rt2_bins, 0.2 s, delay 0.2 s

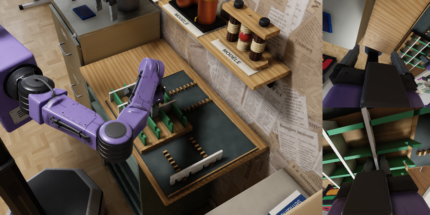R 425 -356 76, 0 0 -100, -23 -97 0, 24. L 537 40 284, 0 0 -100, 0 -100 0, 94. Base. Camera -134 -987 1019, 47 49 -74, 72 -69 0

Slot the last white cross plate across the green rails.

0 127 118 135 128 128 128 190 128 128 128 128 128 128 0 128 128 128
